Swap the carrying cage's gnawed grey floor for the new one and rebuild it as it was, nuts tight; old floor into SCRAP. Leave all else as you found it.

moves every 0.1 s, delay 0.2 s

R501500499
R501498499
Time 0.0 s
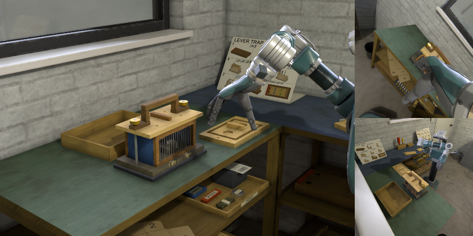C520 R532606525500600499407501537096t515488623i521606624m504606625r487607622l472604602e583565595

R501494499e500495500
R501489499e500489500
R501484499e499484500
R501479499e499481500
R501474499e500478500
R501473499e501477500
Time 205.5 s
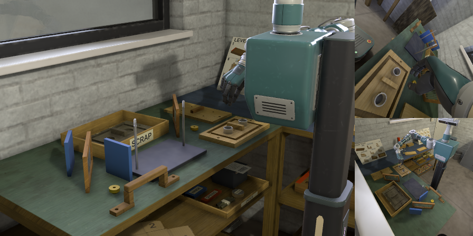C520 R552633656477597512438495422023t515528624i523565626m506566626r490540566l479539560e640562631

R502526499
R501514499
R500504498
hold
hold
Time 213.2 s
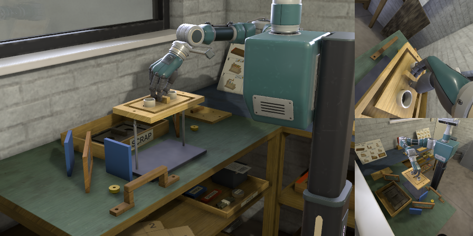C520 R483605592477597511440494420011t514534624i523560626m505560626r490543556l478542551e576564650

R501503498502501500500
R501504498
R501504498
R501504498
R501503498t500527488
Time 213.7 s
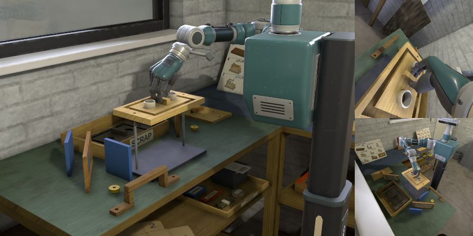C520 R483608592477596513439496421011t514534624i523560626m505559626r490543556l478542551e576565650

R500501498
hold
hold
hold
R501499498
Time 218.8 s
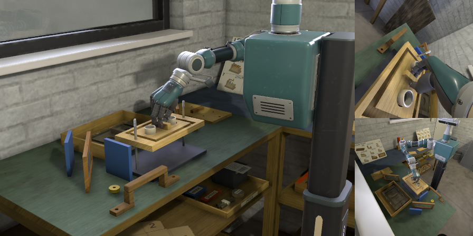C520 R483629592477596512439495421011t514534624i523560626m506560625r490543556l478542551e576575650

R501504498
R501504498
R501504498
R500504498
R500504498
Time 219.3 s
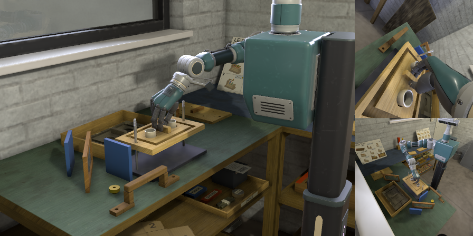C520 R483632592476596512439495421011t514534624i523560626m506560625r490543556l478542551e576576650

R500504499
R501504499
R501504498
R501503498
R501503498e500499500
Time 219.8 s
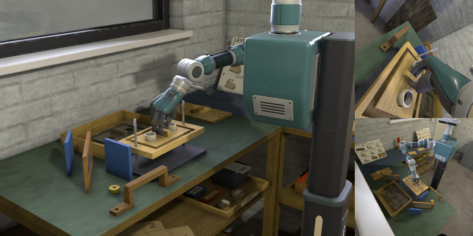C520 R483635592476596512439495421011t514534624i523560626m506559625r490543556l478542551e576578649

R501504498e499498500
R501504498
R501504498
R500503499
R501504498
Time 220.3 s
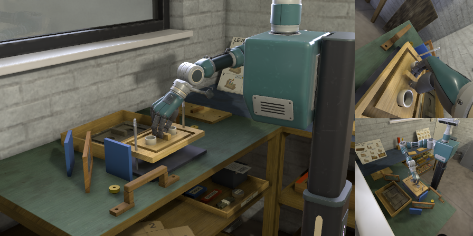C520 R483638592477596512439495421011t514534624i523560626m506560625r490543556l478542551e575578649

R501504498
R501504498
R500504499
R501504499
R501504498
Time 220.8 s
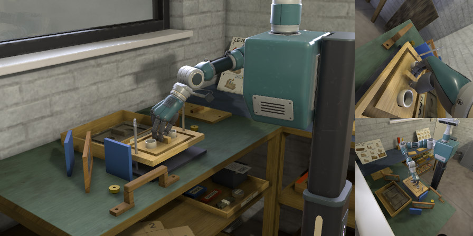C520 R483641592477596512439495421011t514534624i523560626m506559625r490543556l478542551e575580649

R501504498
R501504498
R501503499
R501503498t504527488i498484494m500488495
R500504498
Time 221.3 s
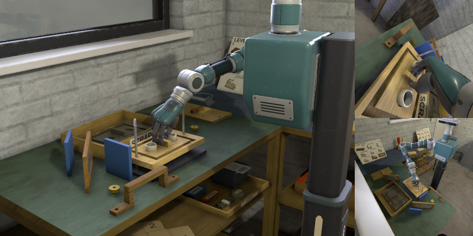C520 R483644592476596512439495421011t514534624i523560626m506559625r490543556l478542551e575581649

R501504498
R501504498
R501504498
R501504498
R501504498
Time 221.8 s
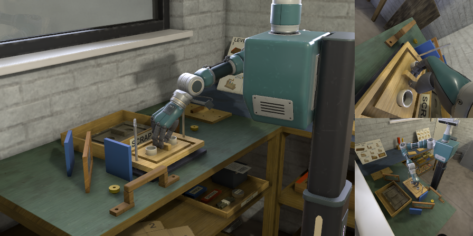C520 R483647592476596512439495421011t515534624i523560626m507560625r490543556l478542551e575582648

R501504498
R501504498
R501503498
R501503498
R501502498501500500500
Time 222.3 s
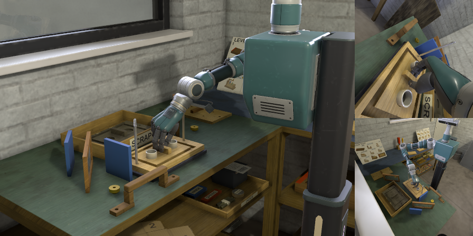C520 R483650592476596512439495421011t515534624i523559626m507559625r490543556l478542551e575584648

hold
R501501499
hold
R501502499t502517494i499490497m499493497
Rt500503499i500498499m500499499
R501500499t500499500i500501500m500501500
R501499499t500499500i499502500m500502500
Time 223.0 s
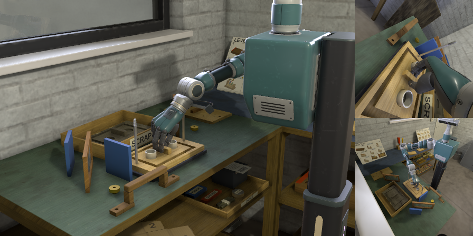C520 R483651592476596512439495421011t514533624i524559626m506559625r490543556l478542551e575584648

R500497499t500499500i499502500m500502500
R500495499t500498500i500502500m500502500
R500491498t500496500i500504500m500504500r500498502l500499502
R501487498t501497500r500499504l500499503
R500486498i500502500r500497504l501498506
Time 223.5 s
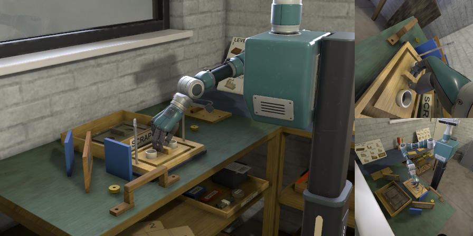C520 R483649592476596513439495421019t514529624i523563626m507563625r490543556l478542551e575584648

R500491499r500499505l501499503
Rr500500504l500500502
Rr500500504l500500502
Rr500500502
R499495498t500496501i501505500m500505500r500500502
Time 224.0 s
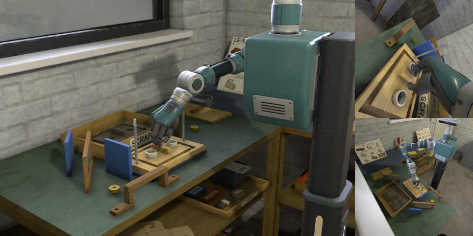C520 R483645592476596513439495421023t515528624i523566626m507566625r490541563l478540556e575582649

R494485498t500492501i501508500m500508500r500500502l500500502
R488478497499501500500t500493500
R481480496498505499500
R474485495498510498500l501499501e477495497
R464488495497513497500e467497493
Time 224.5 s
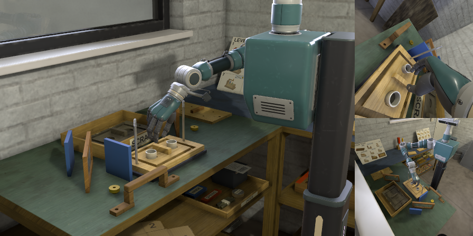C520 R480639592477596512438495421037t515521625i524573626m507573625r490541566l478540559e573580649

R455489494496514497500e461498490
R450489493496515498500
R448488493496516498500
R448487493496516498500
R448487493496516497500
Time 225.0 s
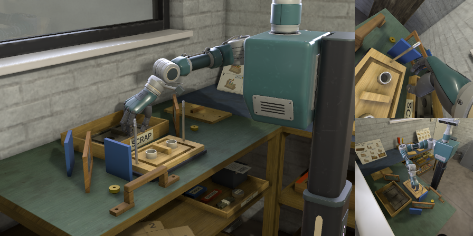C520 R456633590485598510420494441038t515520624i524573626m507574625r490540566l479539560e551579643

R448488494497516497500
R448488494497516498500
R448488493496516498500e458492468
R449488493496515498500
R450487494497515498500
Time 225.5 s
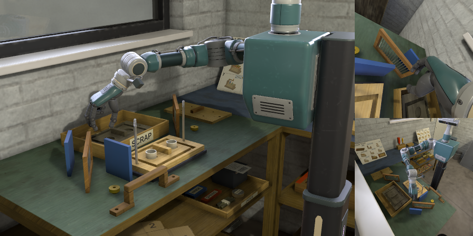C520 R432628587493600506407495463038t515520624i524573626m507574625r490540566l479539560e534578632

R457490495497514498500
R466491496497512499500
R476497497498509499500
R485504498
R492509498
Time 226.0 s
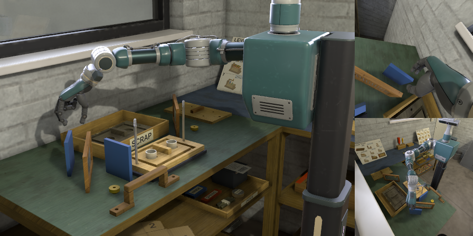C520 R409623584498600500401498488038t515520624i524573626m507574625r490540566l479539560e514574612

hold
R500502499
hold
hold
hold
R501509499t500502500i500496500m500498500
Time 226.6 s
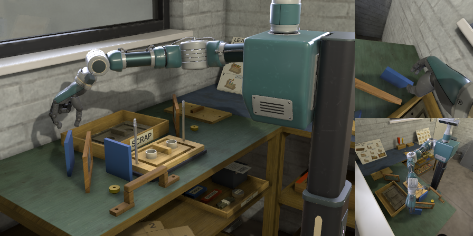C520 R407625584498600500401498489038t515520624i524573626m507574625r490540566l479539560e512575609

R501518498t500505500i500493500m500495500
R502524498m500495500
R501521498t500504500m500496500
R501513499t500506499i499496499m500497499r500500499l500500499
Rt500501500i500500499m500499500r500499500l500501500
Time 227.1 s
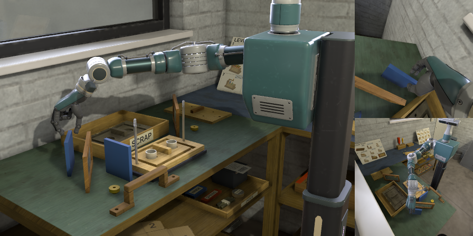C520 R407633584498600500401498489028t515525624i524567626m507568625r490540566l479539560e512580607

Ri500501500l500501500
Rl500500501
hold
Rr500501500
Rt500505500i500494500m500495500
R501500499
Ri500494500m500494500
Rt500504500i500494500m500494500
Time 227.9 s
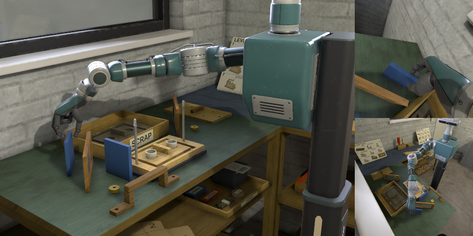C520 R407635584498600500401498489021t515528624i524564626m507565626r490540566l479539560e512580607

R501500498i500494500m500494500
Rt500504500m500495499
Rt500501499m500499499
Rt501512496i498494497m499495497r500500498l500500498
R501500499t503523491i497489495m499491495r500500497
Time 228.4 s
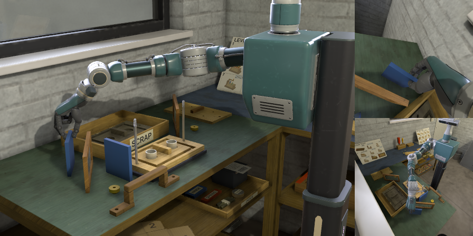C520 R407635584498600500401498489010t515532625i524557626m507557625r490540566l479539560e512581607

R501500499t504529488i497486494m499488494l501500497
Rr500500497l501501497
Ri497485494m499488494r500500497
Rr500500497l500500498
R502500499r500500497l500500498
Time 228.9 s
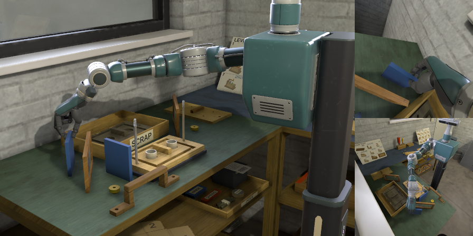C520 R407635584498600500401498489007t515535624i524556625m506557624r490540562l479540556e512581607

hold
Rr500501497l500501498
hold
Rl500501498
R501498499t503526488r499501498l500501498
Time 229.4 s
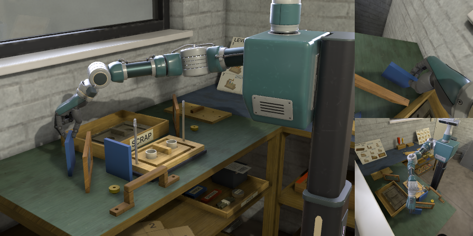C520 R407635584498600500401498489007t515535624i523557626m506557624r490541558l479541553e512581607

R501493498
R501485498e499491501
R501475499e500485503
R502466499e500481504
R502456499
R503449499
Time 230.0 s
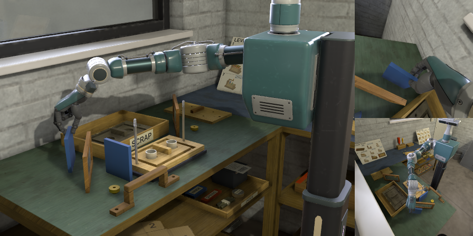C520 R407629584498600500401498489007t515535623i523557626m506557624r490542556l478542551e512575609

R511447502
R522451506500499500500
R536463513500493500500e524485535
R546477516500486500500e532495540
R552490519500483499500e538503541
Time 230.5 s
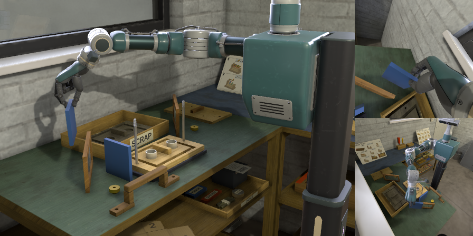C520 R413604586498600500401498487007t515535623i523557626m506557624r490542556l478542551e518564619

R554497519499483499500e540508538
R554500519499485499500
R554501518500485499500
R554501518500485499500
R554501518500485499500
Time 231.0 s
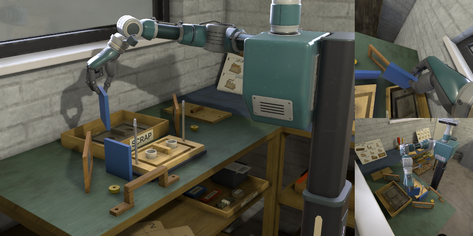C520 R437600595498600500407498464007t515535623i523557626m506557624r490542556l478542551e535566635

R554501519500485499500
R554500519500485499500e548504518
R555501519499486499500t502525489i497484493m500488495r500501500
R554501519499485499500
R551507518500483499500
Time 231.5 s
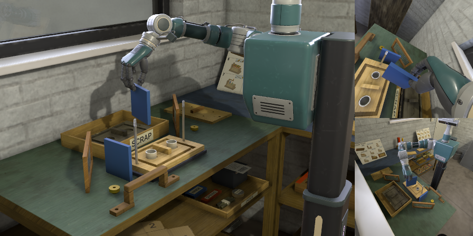C520 R464600605498600500419498441007t515535623i523557626m506557624r490542556l478542551e559570647

R546513516500483499500
R538527512500488499500
R529539509
R517545505
R508541502500500499500e512509499
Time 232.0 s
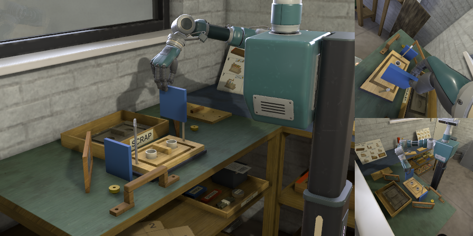C520 R490608615498600500438498422007t514535623i522557625m508557625r490543556l478542551e583575650

R502533499
R500523499t504525489m498487493
R500512498
hold
hold
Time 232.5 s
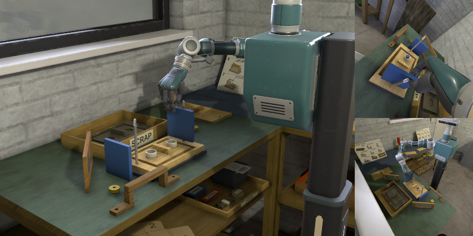C520 R493625616499600499438499422007t514535623i522557625m508557625r490543556l478542551e586579650

hold
hold
hold
R500499499
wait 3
R500499498499501500500
R499498497496503501500
R499499497495504501500
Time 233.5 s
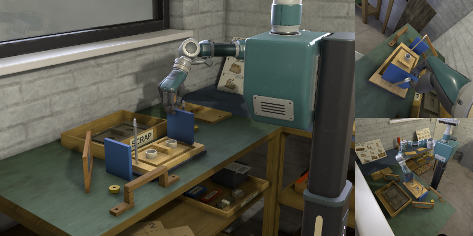C520 R493625616499600499438499422007t514535623i522557625m507557625r490543556l478542551e586579650

R500501498
R501504498
R501505498
R500505498
R500505499
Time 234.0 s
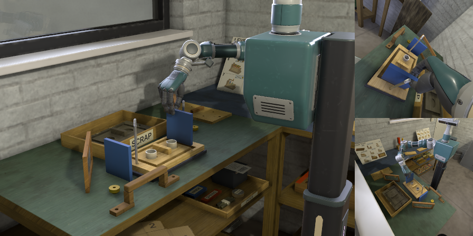C520 R493626615498600494435494425007t514535623i522557625m507557625r490543556l478542551e588580649

R500505499
R501505498
R501504498t505525490i499484493m498486493
hold
hold
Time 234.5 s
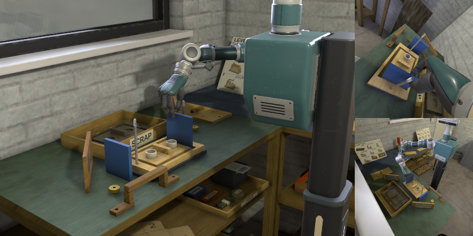C520 R493629615498600494435494424007t514535623i522556625m507557625r490543556l478542551e588581649

Rt503522491i497489495m498488494
Rt501510497i498496498m499495498
R500499499t500500499i499501500m500501500
R500498499t500499500i500501500
R500497498t500499500i500502500m500502500
R500494498t500499500i500502500m500502500
